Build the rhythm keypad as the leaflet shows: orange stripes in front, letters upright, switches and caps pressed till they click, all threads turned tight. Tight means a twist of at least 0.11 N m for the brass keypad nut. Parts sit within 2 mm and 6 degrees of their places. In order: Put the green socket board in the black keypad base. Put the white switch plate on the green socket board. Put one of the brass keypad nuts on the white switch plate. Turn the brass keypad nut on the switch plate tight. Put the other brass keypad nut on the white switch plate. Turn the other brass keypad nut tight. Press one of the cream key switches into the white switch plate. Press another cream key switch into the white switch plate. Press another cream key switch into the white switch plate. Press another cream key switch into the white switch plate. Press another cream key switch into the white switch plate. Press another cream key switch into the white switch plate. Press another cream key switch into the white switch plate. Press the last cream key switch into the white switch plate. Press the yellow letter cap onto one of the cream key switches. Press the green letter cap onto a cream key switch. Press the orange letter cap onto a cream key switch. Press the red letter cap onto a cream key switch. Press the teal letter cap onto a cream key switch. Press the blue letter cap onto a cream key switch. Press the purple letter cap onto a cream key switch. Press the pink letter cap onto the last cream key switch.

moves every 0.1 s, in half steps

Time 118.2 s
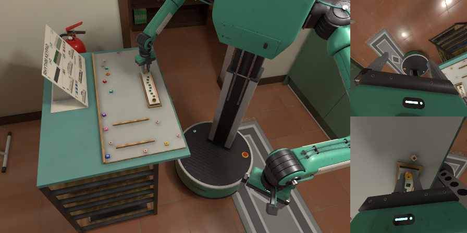C552 R469759541500600500586500552021e530651594 L576696322501600500412501548110e667647356

R503500500500606500500e559584452
R504500498499610502500
R504500498499610502500
R502500497500608500500e542582429
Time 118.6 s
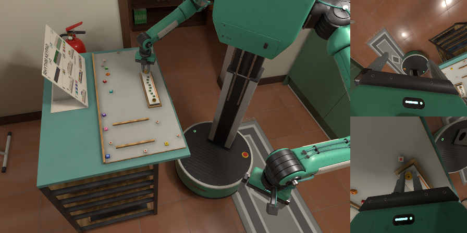C552 R470759541500600500596500472021e547666584 L576695322501600500412501548110e667647356

R501498498500610500500
R501498498499610502500
R501498498499610502500e525574411
R501498498499608502500
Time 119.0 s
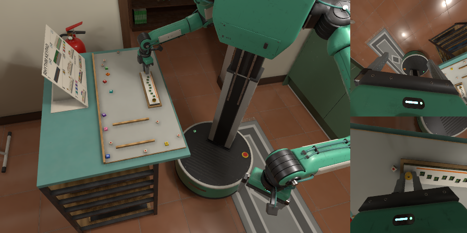C552 R470759541501600500552500414021e560681567 L576696322501600500412501548110e667647356

R501498498499610502500
R503500500499610502500e496550429
R503500500499610502500e483528467
R503498500500610500500e475512493
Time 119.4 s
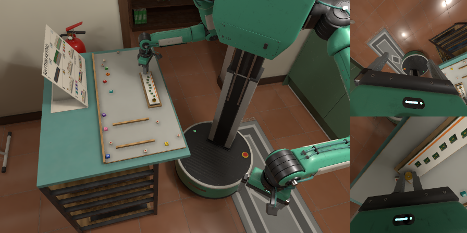C552 R470759540500600500460500408021e565689554 L576696322501600500412501548110e667647356

R503498500500608500500e474514491
R506498499499608502500e477516487
R506498499499610502500e476512495
R504498501500610500500e473508499
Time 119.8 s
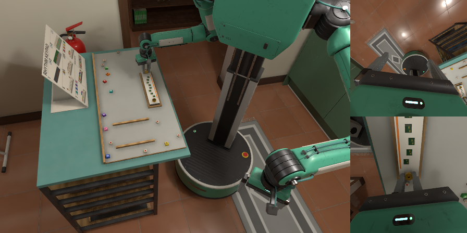C552 R471759540500600500405500468020e565689553 L576696322501600500412501548110e667647356

R503498502498610499500e471510498
R504498501497610500500e474512495
R506500502500612500500e477516487
R506500502500604500500e478526466
